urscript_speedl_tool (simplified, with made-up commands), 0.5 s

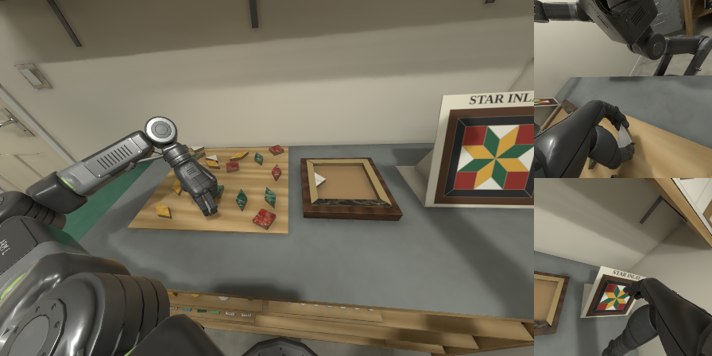R 408 59 278, 0 100 0, 58 0 81, 96, tips 15 -12 123, 21 106 124, 4 106 125, -13 107 122, -28 104 102. L -214 388 329, 0 100 0, -74 0 67, 31, tips 15 -25 124, 24 -68 125, 6 -73 125, -10 -43 56, -22 -42 51. Base. Head 36 35. Camera 1287, -6 66 75, 100 8 0

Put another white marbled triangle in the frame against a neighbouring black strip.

right: speedl(in_tool([0.000, 0.001, 0.000, 0.00, 0.00, 0.00]), a=5)
right: rq_move(0)
right: set_thumb([0.000, 0.000, 0.000])
right: set_index([0.000, 0.000, 0.000])
right: set_middle([0.000, 0.000, 0.000])
right: set_ring([0.000, 0.000, 0.000])
right: set_little([0.000, 0.000, 0.000])
left: speedl(in_tool([-0.187, -0.112, -0.043, -0.01, 0.00, -0.60]), a=5)
left: rq_move(213)
left: set_thumb([0.000, 0.000, 0.000])
left: set_index([0.000, 0.000, 0.000])
left: set_middle([0.000, 0.000, 0.000])
left: set_ring([0.000, 0.000, 0.000])
left: set_little([0.000, 0.000, 0.000])
set_base([0.000, 0.000, 0.000])
set_head([0.00, 0.00])
